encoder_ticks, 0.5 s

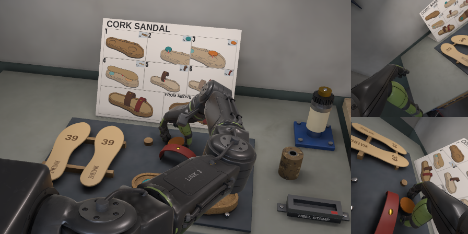R joints 72 30 -76 44 108 -58 -58, 644 -218 28, 1 2 -100, 52 86 2, 56, tips 15 11 125, 23 82 126, 6 83 126, -10 41 66, -22 39 60. L joints -1 106 17 125 88 -64 44, 409 341 268, 0 0 -100, -100 0 0, 96, tips 15 12 123, 21 -106 124, 4 -106 125, -13 -107 122, -28 -104 102. Torso joints 409. Base. Camera -274 -358 790, 80 12 -59, 16 -99 1
2870,2393,1183,2544,3278,1389,1387,56,15,11,125,23,82,126,6,83,126,-10,41,66,-22,39,60,2031,3258,2242,3471,3046,1317,2543,96,15,12,123,21,-106,124,4,-106,125,-13,-107,122,-28,-104,102,409,0,0,2048

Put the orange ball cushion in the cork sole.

2872,2393,1176,2541,3286,1391,1384,37,15,23,125,23,70,126,6,71,126,-10,41,65,-21,39,60,2031,3258,2242,3471,3046,1317,2543,96,15,12,123,21,-106,124,4,-106,125,-13,-107,122,-28,-104,102,410,0,0,2048
